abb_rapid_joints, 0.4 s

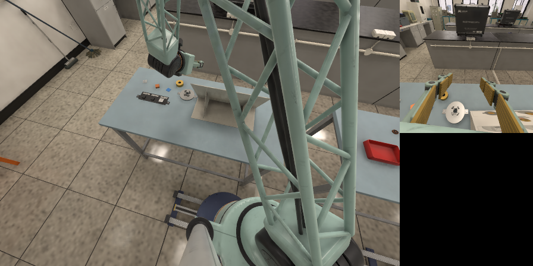R joints -48 38 122 -117 45 -16, 740 471 1116, 83 -2 -55, -8 -99 -8, 90. Torso joints 219. Base. Camera 42 227 1629, 46 13 -88, 27 -96 0
MoveAbsJ [-48.0,38.3,121.7,-117.1,45.2,-15.7], vmax, fine, tool0;
g_MoveTo 90.4;
Set_torso [218.6];
Set_base [0.0,0.0,0.0];

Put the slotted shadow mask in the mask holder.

MoveAbsJ [-51.1,42.3,114.2,-118.1,42.4,-19.9], vmax, fine, tool0;
